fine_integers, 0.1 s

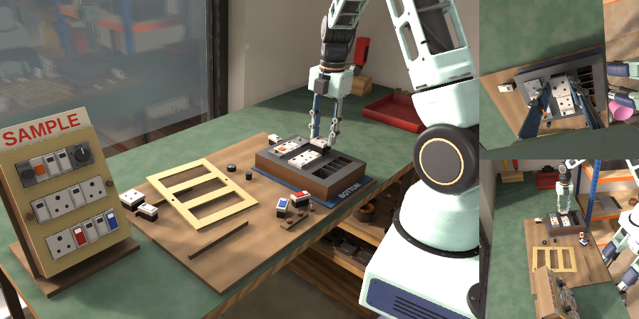R 384 -324 115, 0 0 -100, -98 18 0, 43. Base. Camera -5 668 611, 48 -73 -49, -83 -56 2
38365,-32432,11513,-20123,24085,56,4273,0,0,0

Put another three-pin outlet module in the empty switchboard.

38421,-32515,9913,-20105,24091,-19,3505,-9,-15,0
